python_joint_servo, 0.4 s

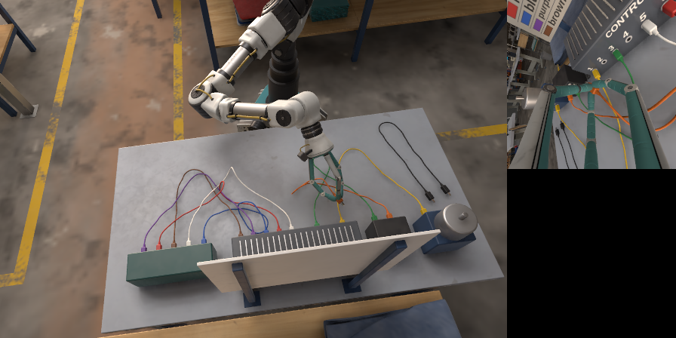R joints -37 62 69 116 -127 71 32, 491 -665 118, 64 -44 -63, -53 35 -77, 6, tips 0 -4 197, 10 2 199, -12 6 199. Torso joints 219. Base. Camera 506 -1121 1039, -27 40 -87, 88 47 -6
arm.servo_j([-0.645, 1.079, 1.212, 2.025, -2.218, 1.243, 0.553])
arm.gripper.move(0.006)
arm.move_thumb(0.000, -0.004, 0.197)
arm.move_index(0.010, 0.002, 0.199)
arm.move_middle(-0.012, 0.006, 0.199)
torso.move(0.219)
base.move(0.000, 0.000, 0.000)

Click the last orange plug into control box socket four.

arm.servo_j([-0.658, 0.965, 1.218, 2.065, -2.463, 1.316, 0.754])
arm.gripper.move(0.000)
arm.move_thumb(0.000, 0.003, 0.195)
arm.move_index(-0.009, -0.004, 0.192)
arm.move_middle(0.006, -0.004, 0.192)
